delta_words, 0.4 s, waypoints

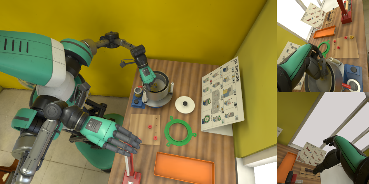R -92 558 148, 46 87 -19, 80 -50 -33, 96, tips 15 -12 123, 21 106 124, 4 106 125, -13 107 122, -28 104 102. L -24 877 538, 0 100 0, -45 0 89, 13, tips 17 -27 107, 17 -65 108, 6 -45 62, -10 -43 56, -22 -42 51. Base. Camera 1129, -7 86 50, 100 8 0

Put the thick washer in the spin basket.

R right 0 L right 52 down 46 away 54 cw 2 close 13t500496498i501506497m500500500r500500500l501501500 B500500500
